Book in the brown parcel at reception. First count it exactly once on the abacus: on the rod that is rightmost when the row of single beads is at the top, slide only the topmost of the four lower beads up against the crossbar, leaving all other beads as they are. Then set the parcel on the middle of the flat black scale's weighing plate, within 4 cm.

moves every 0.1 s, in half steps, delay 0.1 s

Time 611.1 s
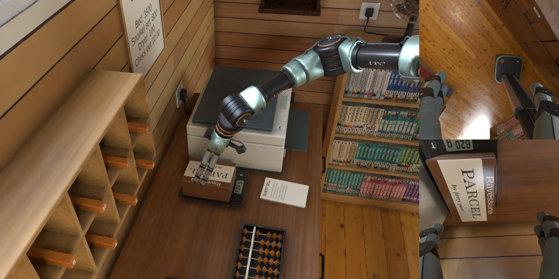C540 R492715474461592509477500403126t500419642i512580643m488579644e584639500 L649642285500600500447500585126t500575645i512426647m488426647e727568280

hold
hold
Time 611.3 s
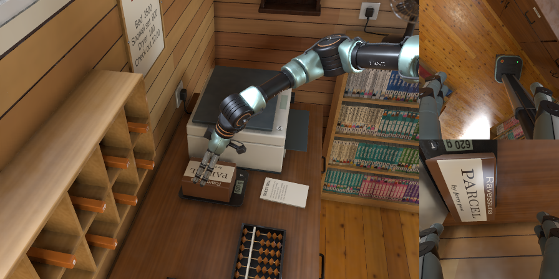C540 R492715474461592509477500403126t500419642i512580643m488579644e584639501 L649642285500600500447500585126t500575645i512426647m488426647e727568280

hold
hold
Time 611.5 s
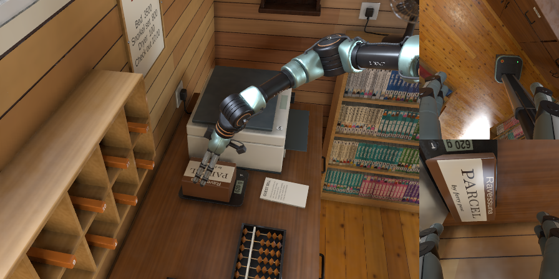C540 R492715474461592509477500403126t500419642i512580643m488579644e584639501 L649642286500600500447500585126t500575645i512426647m488426647e727568280

hold
hold
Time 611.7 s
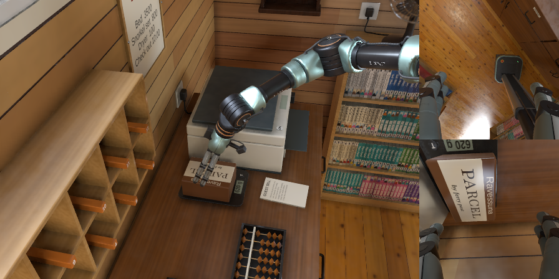C540 R492715474461592509477500403126t500419642i512580643m488579644e584639501 L649642285500600500447500585126t500575645i512426647m488426647e727568280

done
